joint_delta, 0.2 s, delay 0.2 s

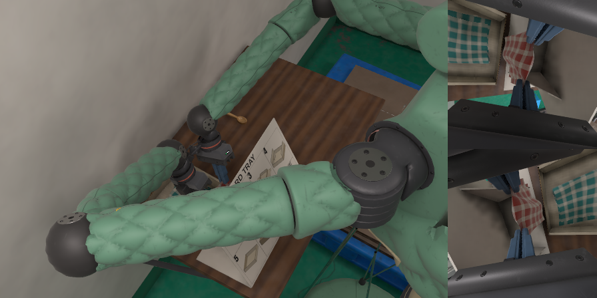R joints 77 5 -111 93 105 -68 -21, 518 224 177, -47 3 -88, 86 24 -45, 3. L joints 86 62 -124 118 100 -61 -28, 495 312 176, -41 -23 -88, -86 -23 46, 3. Torso joints 936. Base. Camera -150 799 1534, 45 -39 -81, -66 -75 -1

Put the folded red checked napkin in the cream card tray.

R480495496476499496485501 L477489501479501510487501 B500500500
